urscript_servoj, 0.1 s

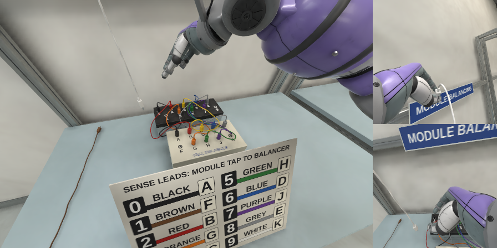R joints 112 35 -67 115 -112 69 -86, 488 53 367, -2 64 -77, 100 3 0, 16, tips 15 25 124, 15 68 126, 6 44 74, -10 40 66. L joints 139 50 -53 81 91 -65 39, 519 189 713, 48 -65 -59, -77 1 -64, 1, tips 16 -35 124, 16 -58 125, 7 -45 62, -10 -43 56. Torso joints 469. Base. Head 0 46. Camera 149 0 509, 70 0 -72, 0 -100 0
servoj([1.9517, 0.6067, -1.1734, 2.0035, -1.9555, 1.2091, -1.4994]) # right
rq_move(214) # right
set_thumb([0.015, 0.025, 0.124]) # right
set_index([0.015, 0.068, 0.126]) # right
set_middle([0.006, 0.044, 0.074]) # right
set_ring([-0.010, 0.040, 0.066]) # right
servoj([2.4295, 0.8752, -0.9310, 1.4202, 1.5874, -1.1319, 0.6854]) # left
rq_move(252) # left
set_thumb([0.016, -0.035, 0.124]) # left
set_index([0.016, -0.058, 0.125]) # left
set_middle([0.007, -0.045, 0.062]) # left
set_ring([-0.010, -0.043, 0.056]) # left
set_torso([0.469])
set_base([0.000, 0.000, 0.0000])
set_head([0.0007, 0.7994])

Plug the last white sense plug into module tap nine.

servoj([1.9474, 0.5618, -1.1838, 1.9688, -1.9591, 1.1927, -1.5191]) # right
rq_move(213) # right
set_index([0.015, 0.069, 0.126]) # right
set_middle([0.006, 0.043, 0.074]) # right
servoj([2.5746, 0.7416, -0.9619, 1.1654, 1.5989, -1.2041, 0.5954]) # left
rq_move(255) # left
set_thumb([0.019, -0.058, 0.115]) # left
set_index([0.019, -0.037, 0.116]) # left
set_middle([0.007, -0.045, 0.063]) # left
set_torso([0.470])
